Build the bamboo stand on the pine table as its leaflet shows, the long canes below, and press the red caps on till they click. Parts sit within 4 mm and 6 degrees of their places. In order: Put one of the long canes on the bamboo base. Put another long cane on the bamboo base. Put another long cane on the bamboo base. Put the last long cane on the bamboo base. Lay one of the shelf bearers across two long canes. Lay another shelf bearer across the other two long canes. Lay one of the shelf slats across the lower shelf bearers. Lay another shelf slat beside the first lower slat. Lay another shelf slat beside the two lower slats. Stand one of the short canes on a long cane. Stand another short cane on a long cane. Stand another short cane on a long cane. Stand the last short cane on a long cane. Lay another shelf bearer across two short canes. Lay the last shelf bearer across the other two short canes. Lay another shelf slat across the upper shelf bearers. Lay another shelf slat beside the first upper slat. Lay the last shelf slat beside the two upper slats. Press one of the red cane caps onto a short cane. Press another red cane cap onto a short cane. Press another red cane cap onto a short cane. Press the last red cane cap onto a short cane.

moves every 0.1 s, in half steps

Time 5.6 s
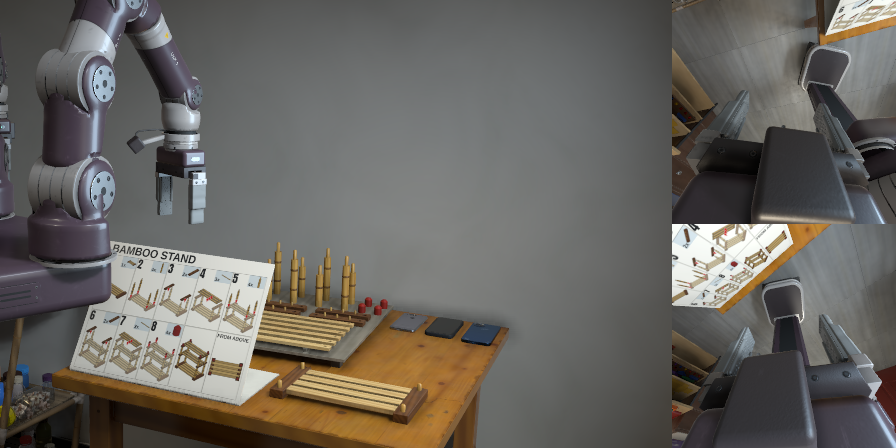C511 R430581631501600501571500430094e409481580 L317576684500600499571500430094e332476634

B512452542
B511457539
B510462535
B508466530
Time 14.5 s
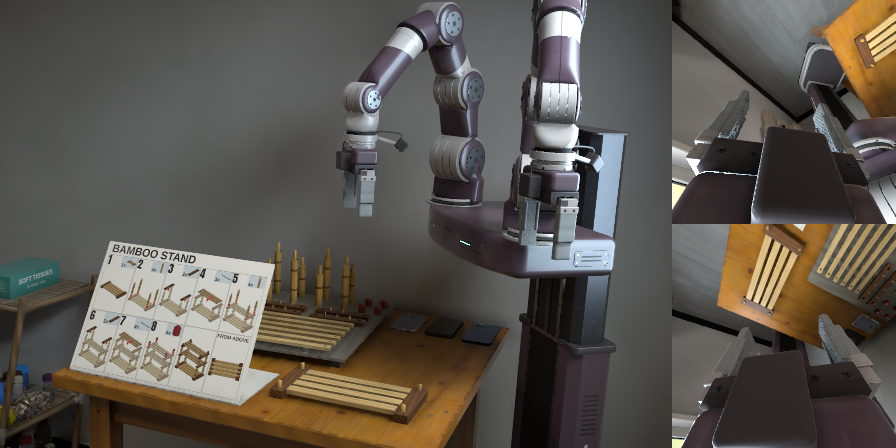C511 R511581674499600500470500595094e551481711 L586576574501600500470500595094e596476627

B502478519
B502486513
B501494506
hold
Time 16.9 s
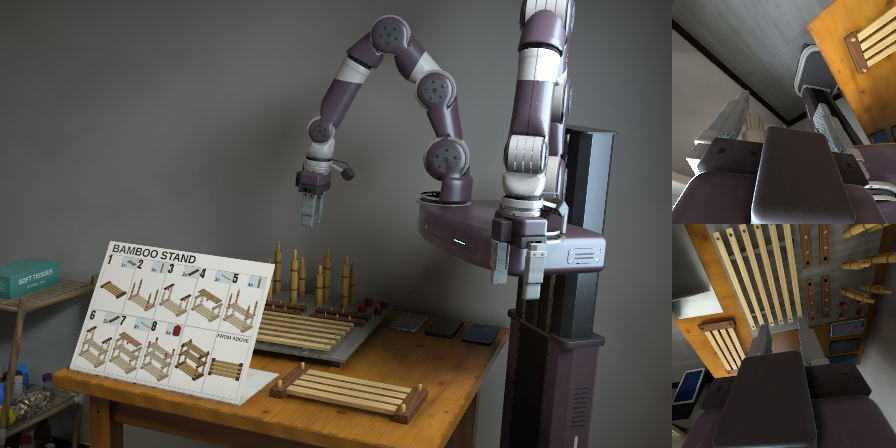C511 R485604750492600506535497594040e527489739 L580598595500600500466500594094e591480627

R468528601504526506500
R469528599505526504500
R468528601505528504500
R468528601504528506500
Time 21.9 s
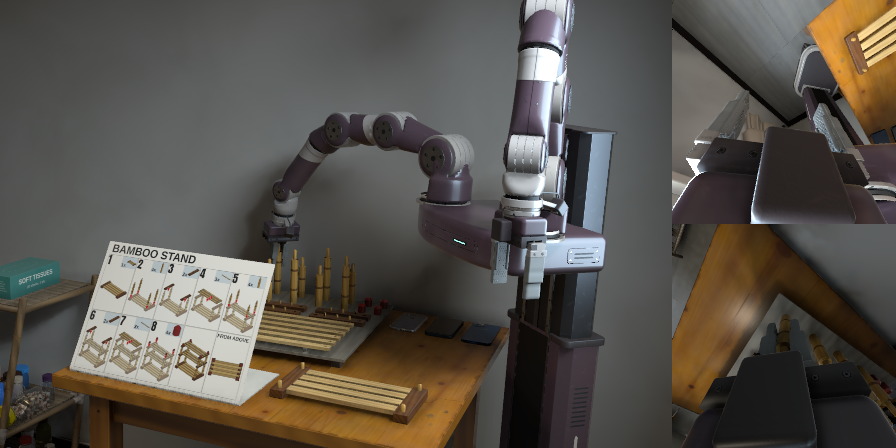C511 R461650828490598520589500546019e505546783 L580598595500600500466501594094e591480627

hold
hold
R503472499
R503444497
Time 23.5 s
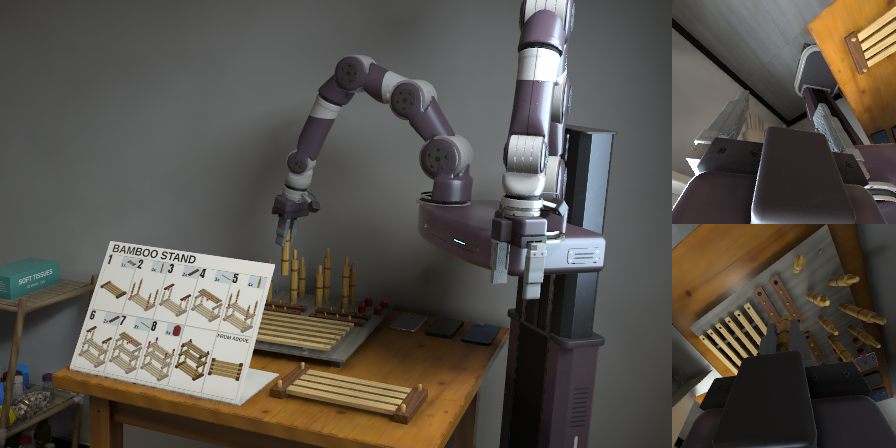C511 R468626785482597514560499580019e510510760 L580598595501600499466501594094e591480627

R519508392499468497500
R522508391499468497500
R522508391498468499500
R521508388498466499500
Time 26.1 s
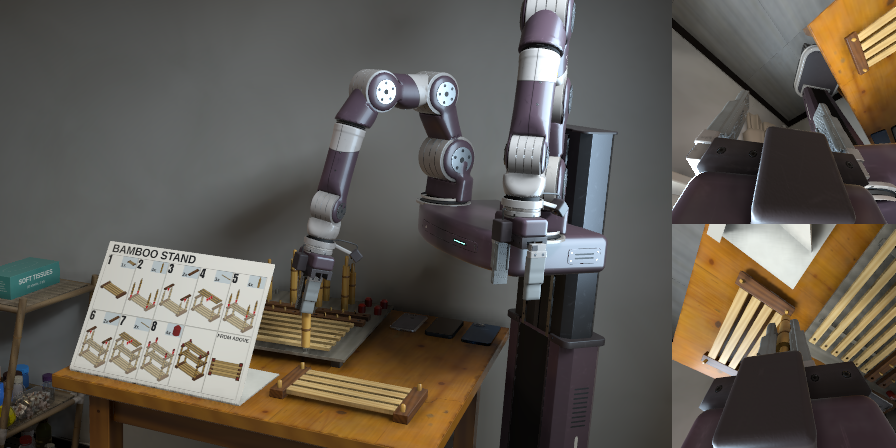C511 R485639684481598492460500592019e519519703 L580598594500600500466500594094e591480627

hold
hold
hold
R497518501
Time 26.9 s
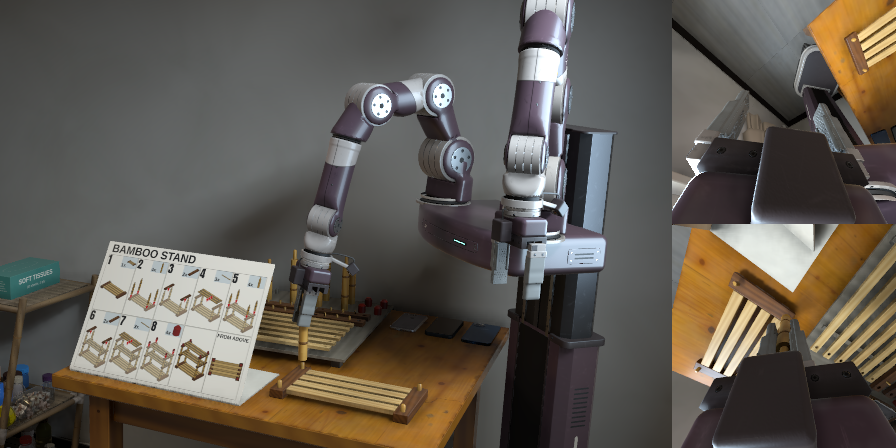C511 R484648684481598492460500592019e517527702 L580598594500600500466500594094e591480627

R501520503
R502518501
R502516501
hold
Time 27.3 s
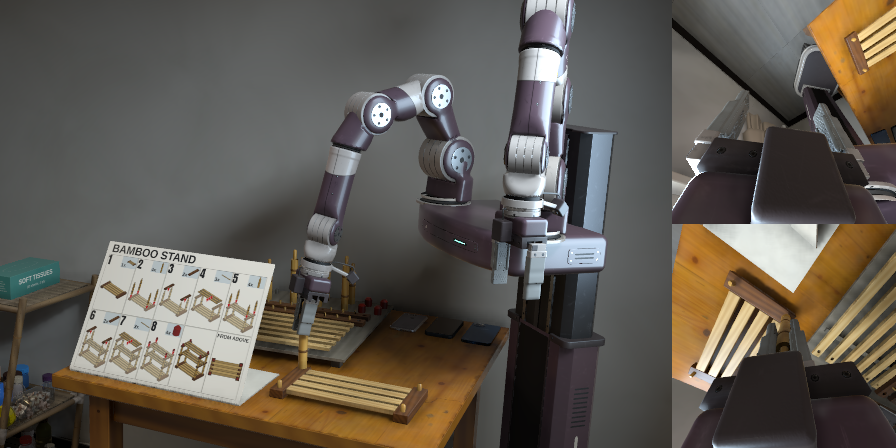C511 R484652684481598492460500592019e517531702 L580598594500600500466500594094e591480627

hold
hold
R499500502500500500521
hold
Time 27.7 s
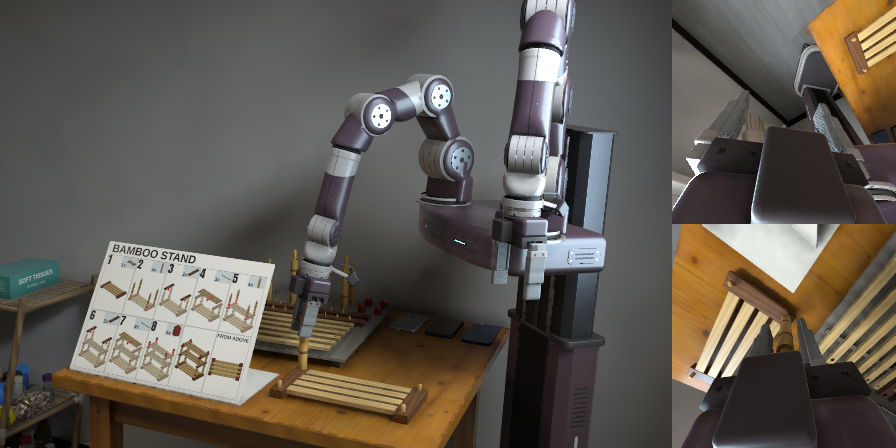C511 R484652684481598492460500592036e517531702 L580598594500600500466500594094e591480627

hold
hold
R506486502
R509462504
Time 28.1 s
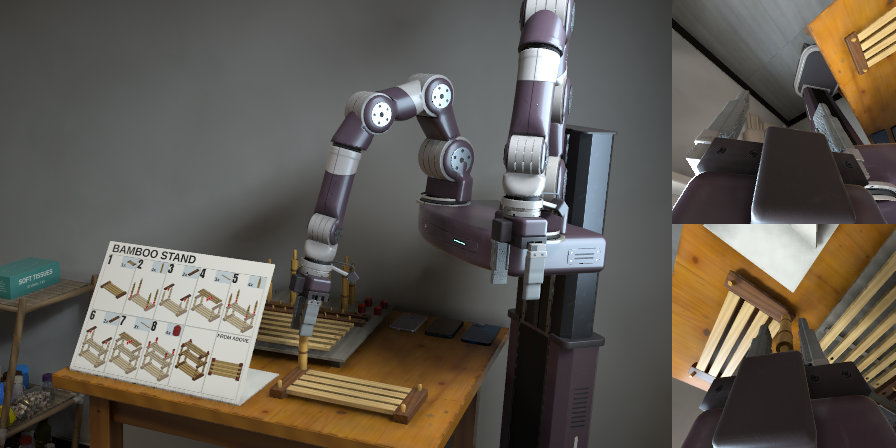C511 R484650684481598492460500592040e518531702 L580598594500600500466500594094e591480627

R512440507
R516430508
R517422511
R515414516500504500500
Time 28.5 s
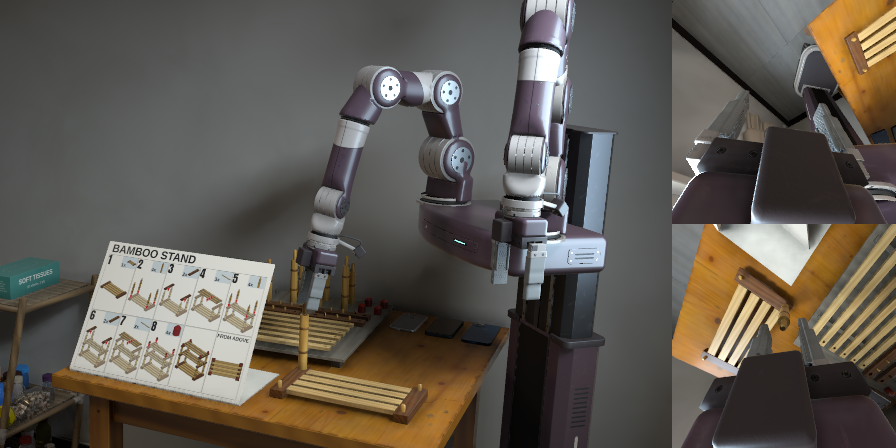C511 R487637685480598491460500592040e521517704 L580598594500600500466500594094e591480627

R507424533499512497500
R493446553498524495500
R480470570498532495500
R474488576500536496500e468482535 Le500498500
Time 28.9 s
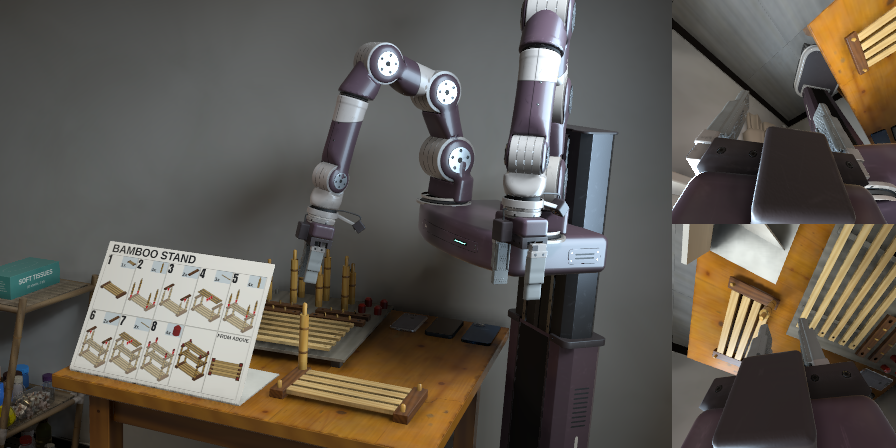C511 R485624697481598493478503597040e521504711 L580598594500600500466500594094e591480627

R470494579500538494500e464492538
R470496579498538495500e465494542 Le502500501
R471496577498536495500e472498545
R470496579500538496500e482502549
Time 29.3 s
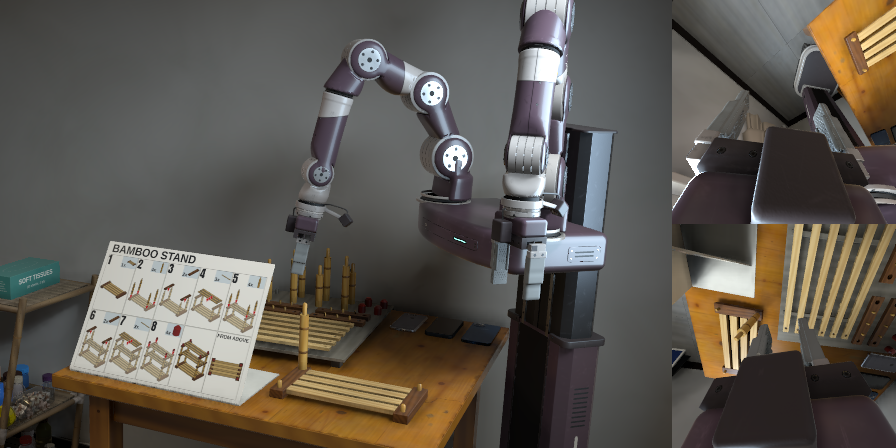C511 R479624713484599497505504600040e513502719 L580598594500600500466500594094e591480627

R470496581500538496500e484504549
R473496582498538495500e485506552
R475496583497538497500e487506553
R479498584499538497500
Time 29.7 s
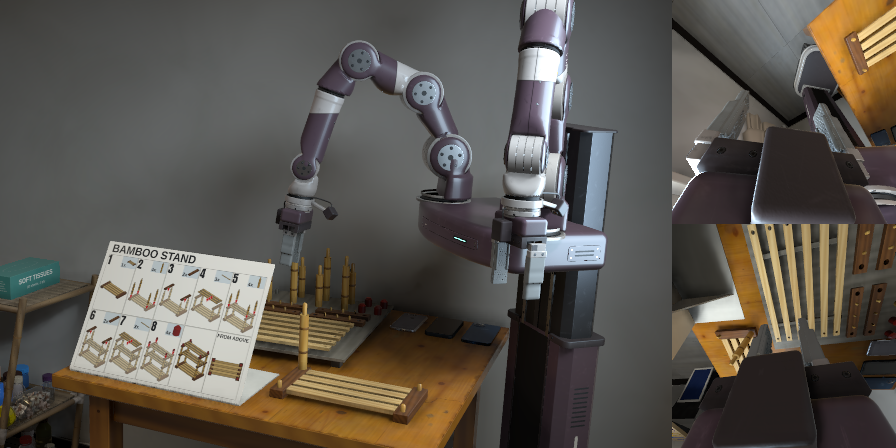C511 R474623731487599498533506594040e510503730 L580598594500600500466500594094e591480626

R482500587500538496500
R488502589500538496500
R491502593500538496500
R495500594500538496500
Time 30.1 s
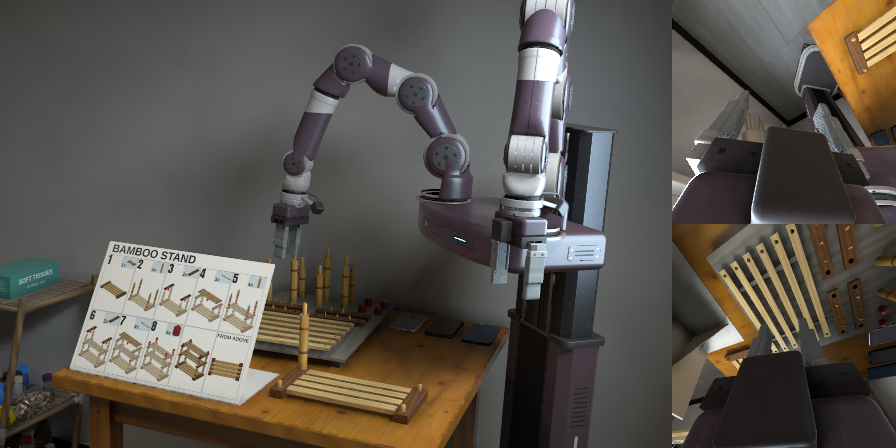C511 R471624750490600500558506581040e508505741 L580598594500600500466500594094e591480626

R498502596500538496500
R502504597500538496500
R506504598500536496500
R507504601500536496500
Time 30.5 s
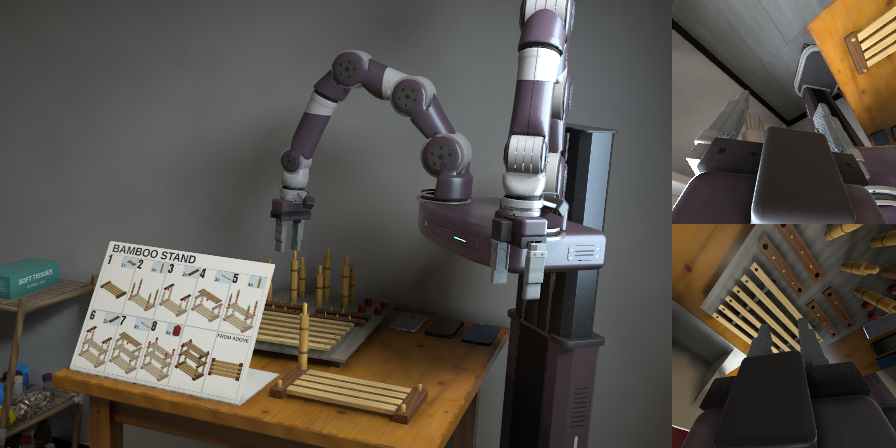C511 R471625768494600500576505565040e508508754 L580598595500600500466500594094e591480626

R508504603501538496500
R510504604501538496500
R511504602500538496500
R509504602500538496500
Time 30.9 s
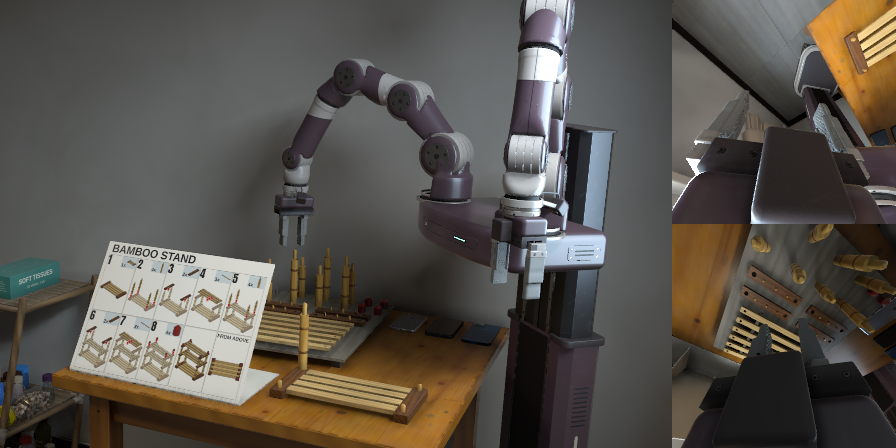C511 R473626792498600500592502539040e510513767 L580598595500600500466500594094e591480626

R509504591500534496500
R509504574500528496500
R507502550501518498500
hold
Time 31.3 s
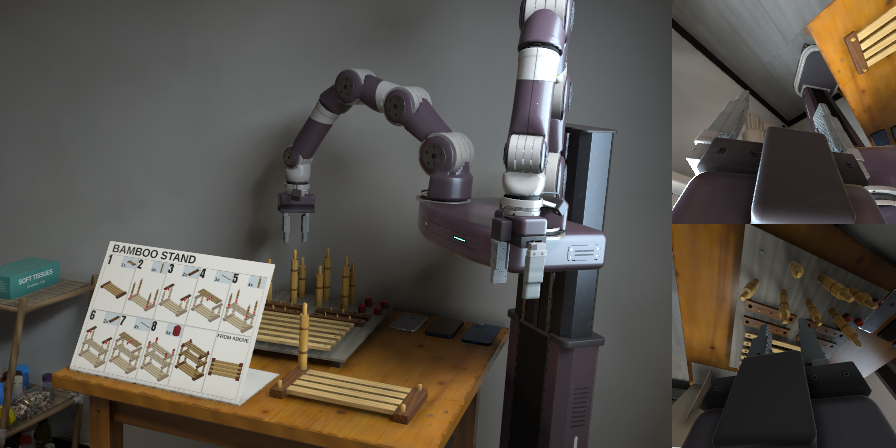C511 R475627806500600499597500523040e511519776 L580598595500600500466500594094e591480626

hold
hold
hold
hold
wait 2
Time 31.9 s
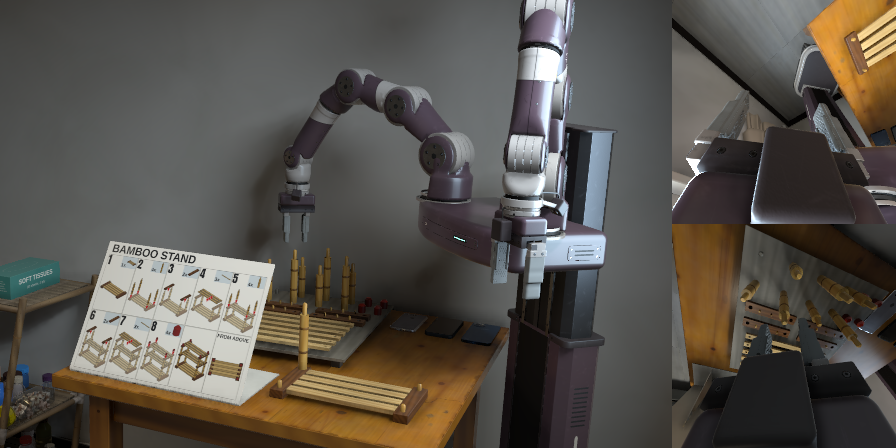C511 R475627806500600500598500522040e511519776 L580598595500600500466501594094e591480626

R501504496502502501500
R501512496
R503516497
R503520499
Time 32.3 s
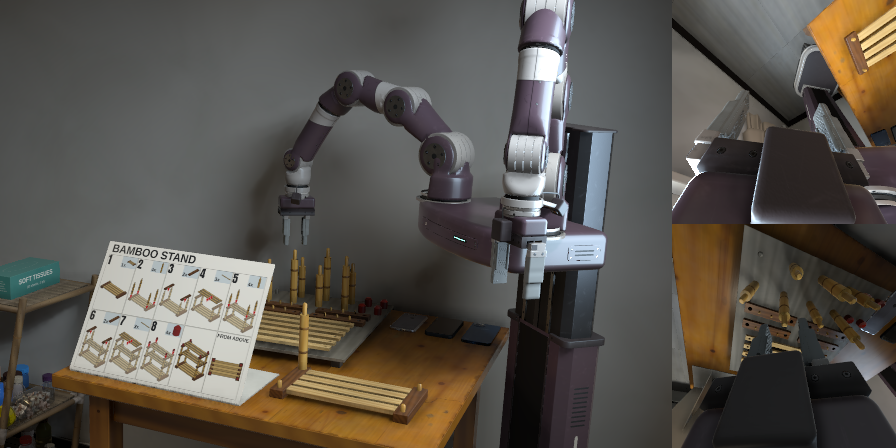C511 R475629806500600501598500521040e510520776 L580598595500600500466500594094e591480626

R502534501
R501548498
R501552498
R501552498
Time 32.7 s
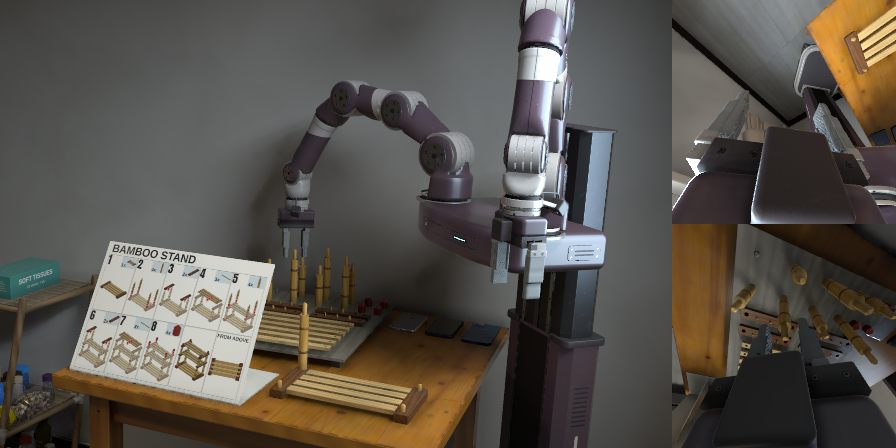C511 R475639806500600500598500521040e508528778 L580598595500600500466500594094e591480626

R502552501
R503550499
R503534499
R501514498
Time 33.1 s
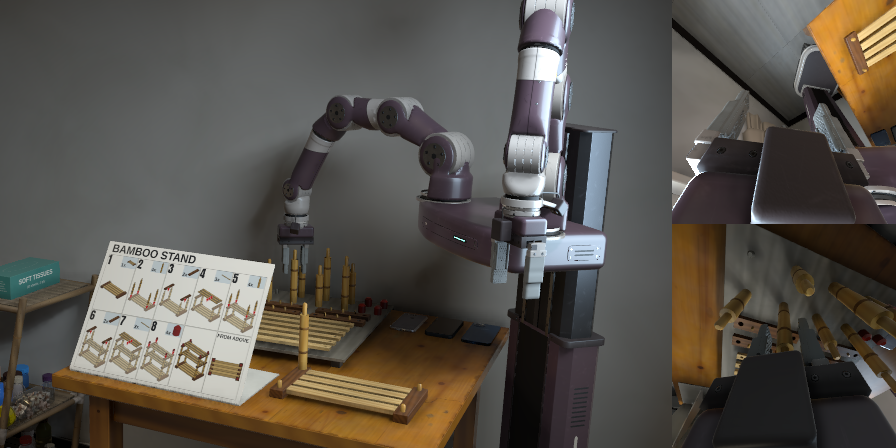C511 R475649806500600500598500521040e506536779 L580598595500600500466500594094e591480626

R503502499502500501500
hold
hold
R501498498500500500460
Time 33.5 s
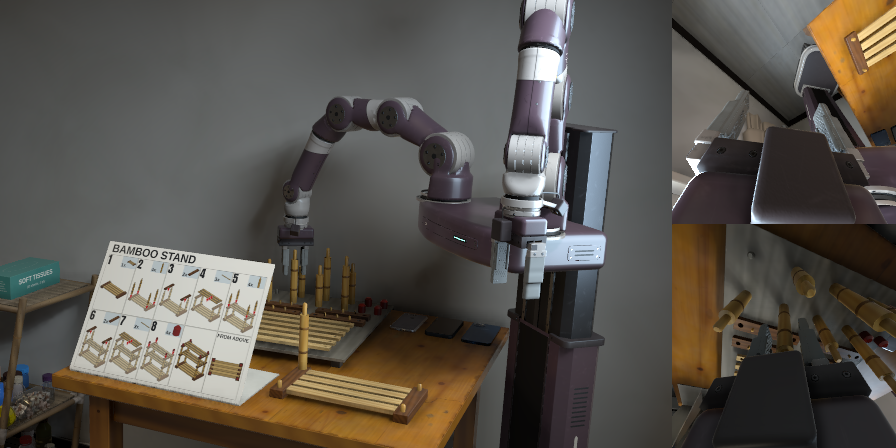C511 R475650806500600501598500521040e506536779 L580598595500600500466500594094e591480626

hold
hold
hold
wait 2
R503472499
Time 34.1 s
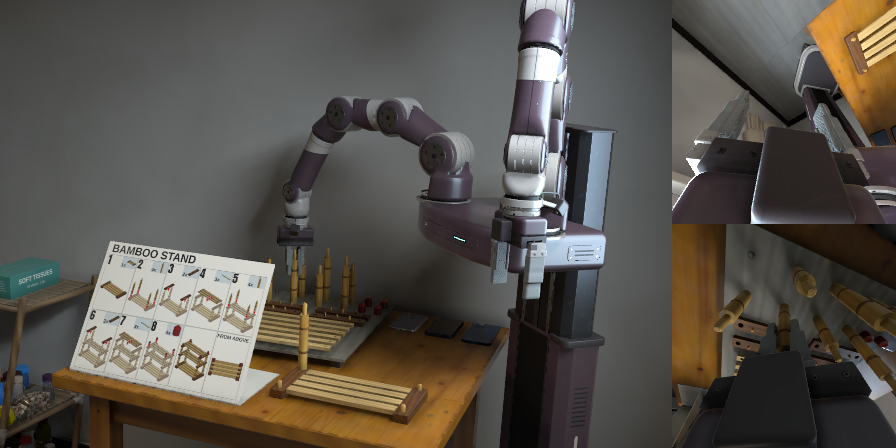C511 R475650806500600501598500521019e506536779 L580598595500600500466501594094e591480626

R503446497
R505440491500496500500
R507448481500490500500
R513462464500478500500
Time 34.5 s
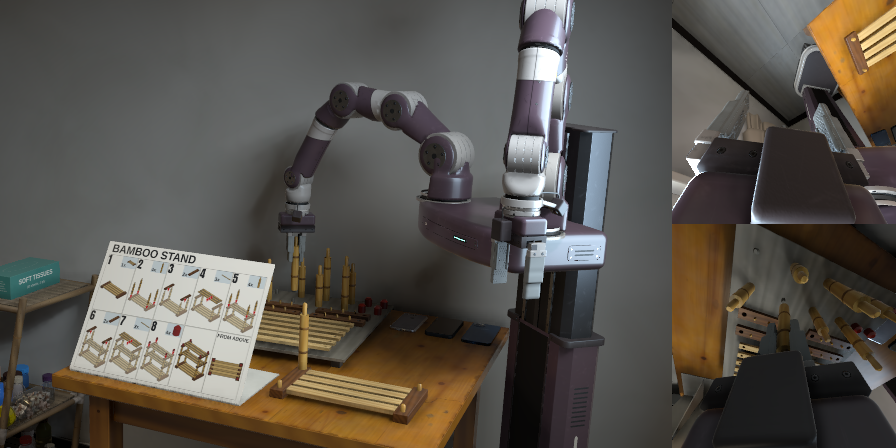C511 R475639804499600502597501525019e508526776 L580598595500600500466501594094e591480626

R522474448498468499500
R524480441498464499500
R525480439500462500500
R526480437500462500500
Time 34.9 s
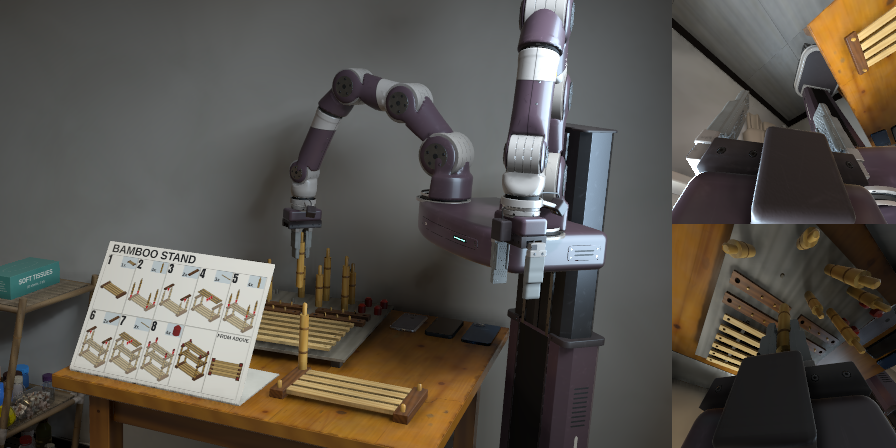C511 R480635792499600502587500549019e510518770 L580598595500600500466501594094e591480626

R526482437498462499500
R526482437499462497500
R524480436499462497500
R523480438498462499500
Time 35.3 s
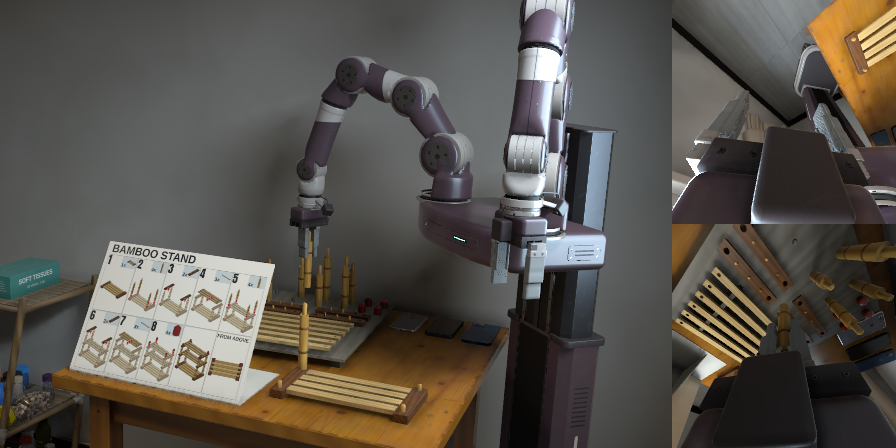C511 R485631778499600501570500572019e511511762 L580598595500600500466501594094e591480626

R525482439498462499500
R526482437498462499500
R526482437500462500500
R526482437500462500500
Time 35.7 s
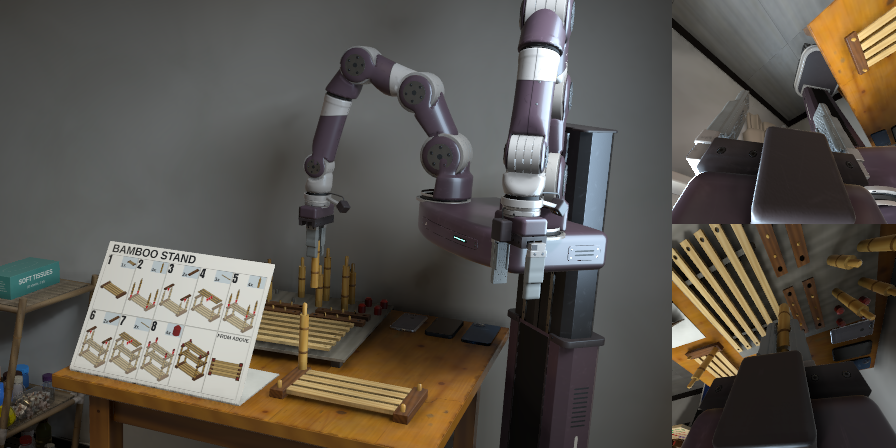C511 R490627765499600501546500589019e514505754 L580598595500600500466501594094e591480626

R526482437498460499500
R526486437498462499500
R526490435498462499500
R526494431498462499500
